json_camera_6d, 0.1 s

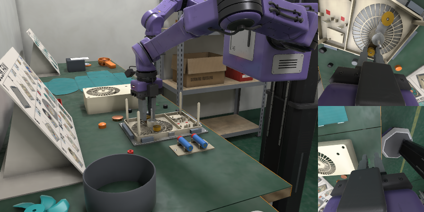R -25 -148 1192, 1 95 33, 91 -14 40, 22. L -39 32 918, 1 95 32, -83 19 -52, 22. Base. Camera 1163, -1 -95 -32
{"right": {"position": [-0.025, -0.148, 1.192], "rotation": [-0.421, -0.293, 0.858, 0.907, -0.144, 0.396], "gripper": 0.022}, "left": {"position": [-0.039, 0.032, 0.918], "rotation": [0.555, 0.265, -0.788, -0.832, 0.186, -0.523], "gripper": 0.022}, "base": [0.000, 0.000, 0.000]}

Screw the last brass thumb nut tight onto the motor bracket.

{"right": {"position": [-0.025, -0.148, 1.192], "rotation": [-0.421, -0.293, 0.858, 0.907, -0.145, 0.396], "gripper": 0.022}, "left": {"position": [-0.039, 0.031, 0.918], "rotation": [0.557, 0.265, -0.787, -0.830, 0.188, -0.525], "gripper": 0.016}, "base": [0.000, 0.000, 0.000]}
